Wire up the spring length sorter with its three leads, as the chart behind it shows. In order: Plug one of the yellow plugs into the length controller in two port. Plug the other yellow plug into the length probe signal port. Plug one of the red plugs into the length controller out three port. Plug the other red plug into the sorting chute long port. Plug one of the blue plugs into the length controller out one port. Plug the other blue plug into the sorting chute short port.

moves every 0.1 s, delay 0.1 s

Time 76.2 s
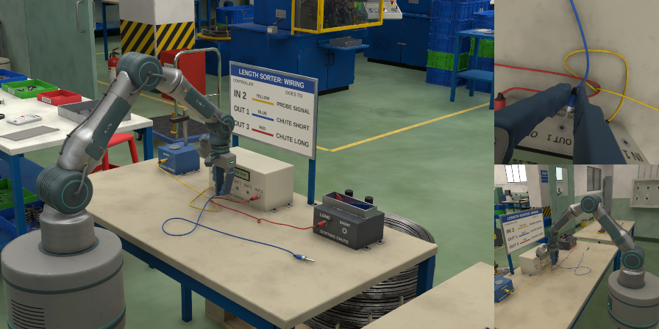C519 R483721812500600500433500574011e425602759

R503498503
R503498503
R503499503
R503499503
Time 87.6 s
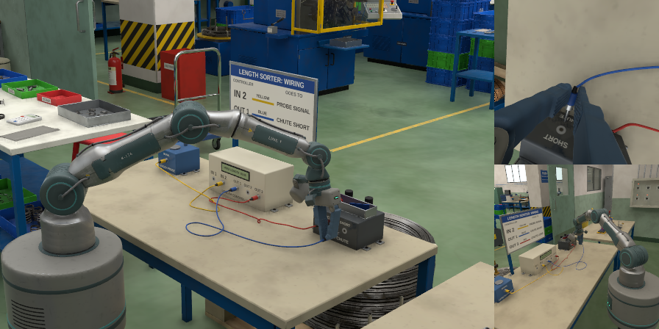C519 R564721720514598484435521573010e464632722

R503498503
R503497503500499500500
R503497503
R502498503
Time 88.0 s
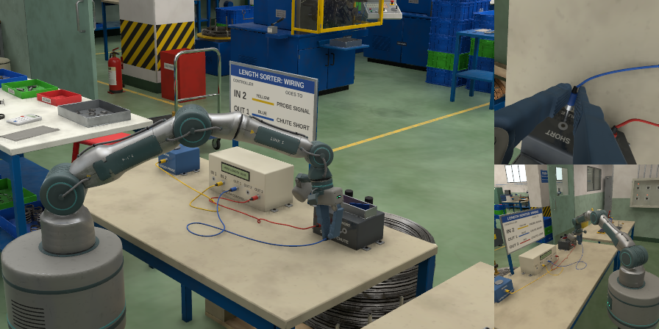C519 R566721721513598484434521572010e466634723

R502499503
R503499503
R503498503
R502498503
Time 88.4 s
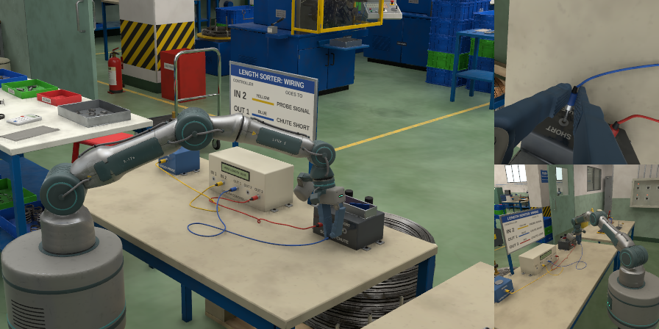C519 R568721723513598484434521572010e467637723

R502498503
R503498504
R503498504
R502498504
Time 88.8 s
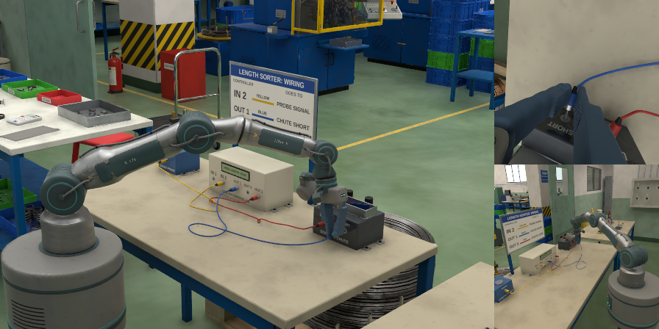C519 R569721724513598484434521572010e468640724

R503498504
R504498505
R504498505
R503498504
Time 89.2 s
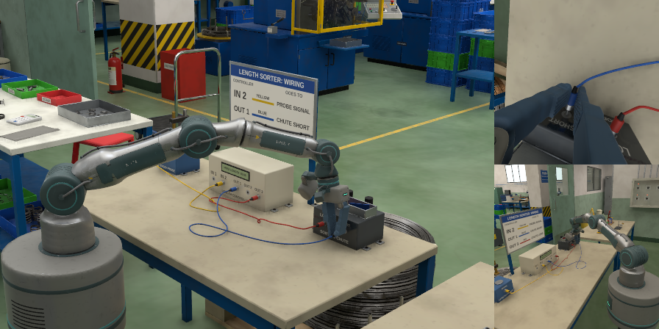C519 R571721725513598484434521572010e469643725

R504498505
R505498506
R506499507
R505499507
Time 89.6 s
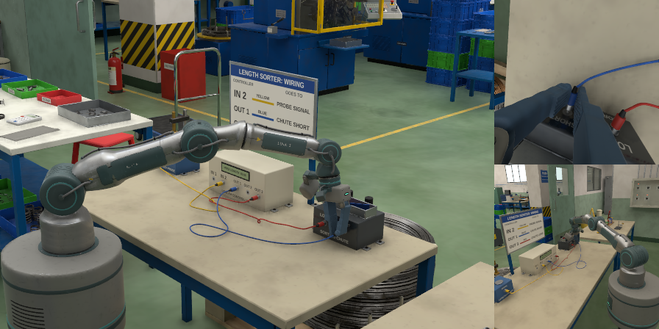C519 R572721726513598484434521572010e471647726

R503498505
R503498504
R502498504
hold
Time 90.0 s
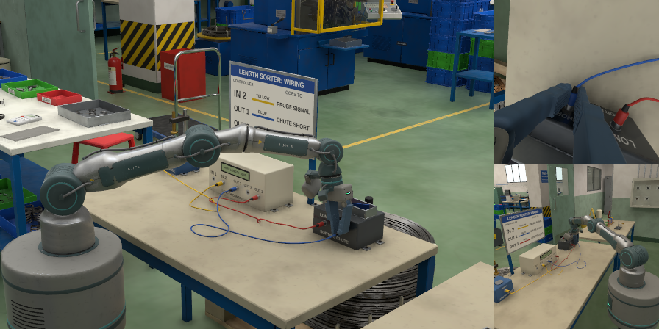C519 R573721727513598484434521572010e471650726

hold
R499498501
R497498499
R496498498
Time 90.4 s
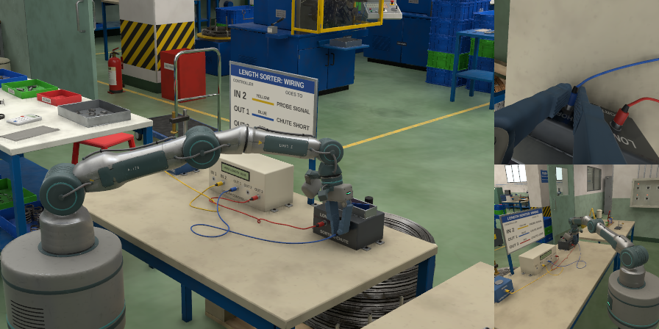C519 R573721727513598484434521572010e471648726

hold
R497498500
hold
hold
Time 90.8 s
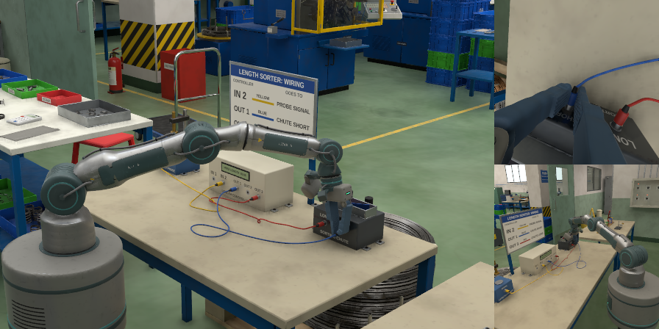C519 R573721727514598484434521572010e471647726

R497498500500500500511
hold
hold
hold
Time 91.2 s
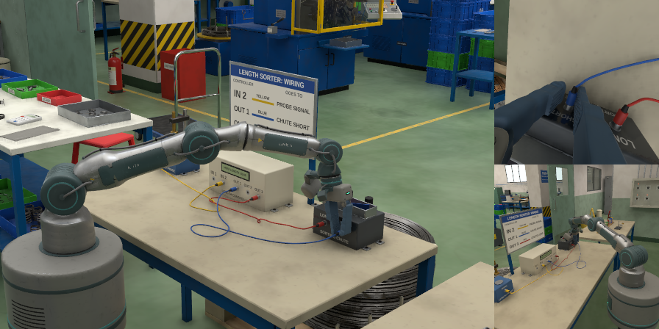C519 R573721727513598484434521572022e470647726

R498498499
R497493499
R495487499
R492478496
R489472491501500501540
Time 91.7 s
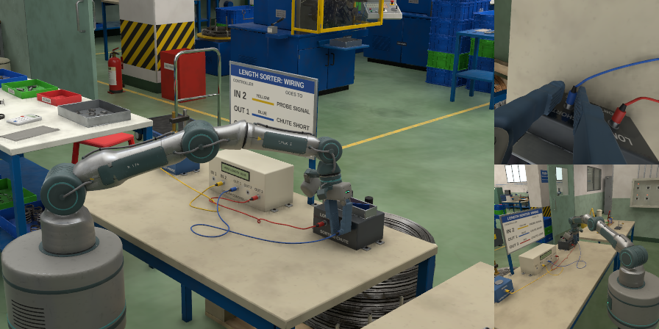C519 R572718727513598484434521572022e469643726

R482465486504500503540
R476463482507500506540
R471462478509500507540
R469466477509500507528
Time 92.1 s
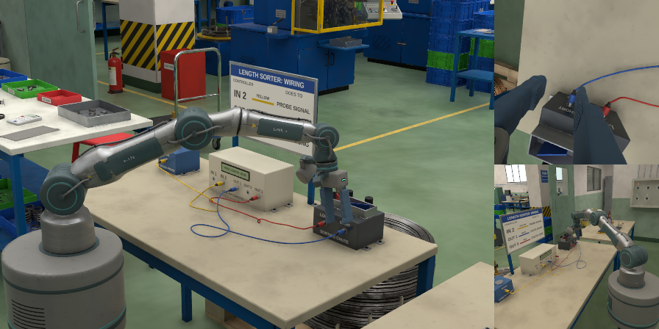C519 R565704721508599490433513573062e464631719

R472472479507500506500
R477478482505500505500
R484487488503500503500
R489491492
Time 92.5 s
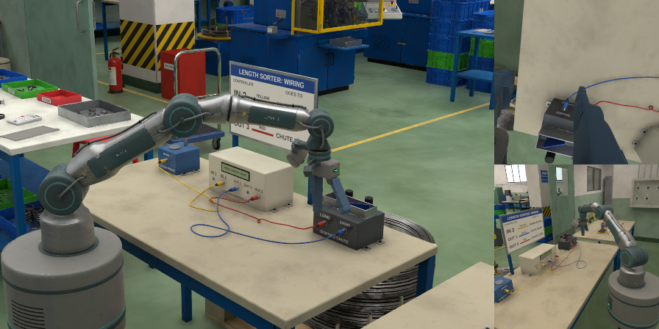C519 R555694713501600500433501574090e459622713

R493495497
hold
hold
hold
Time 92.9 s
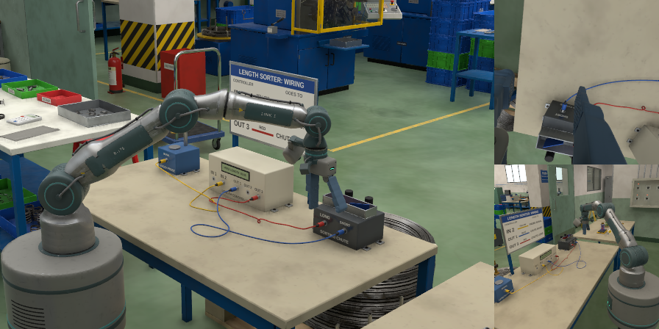C519 R553692712501600500433500574090e458620713

hold
hold
hold
hold
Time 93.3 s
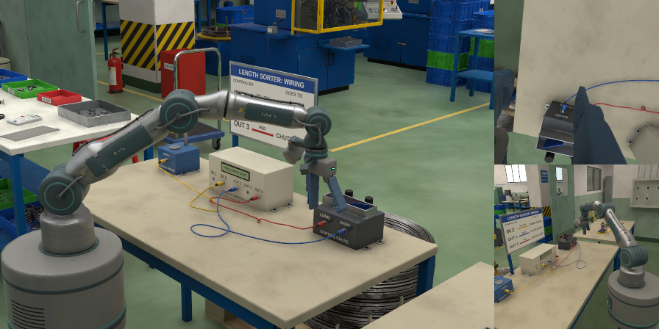C519 R553692712501600500433500574090e458620713

hold
hold
hold
hold
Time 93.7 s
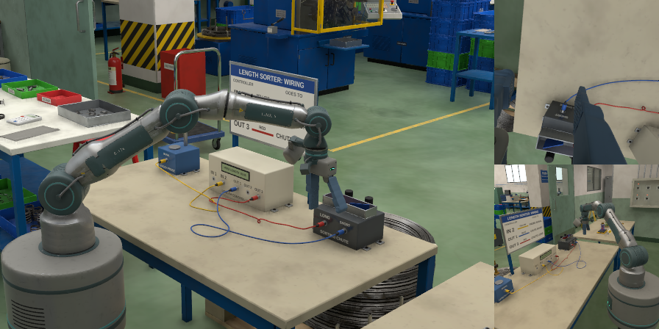C519 R553692712501600500433500574090e458620713

done
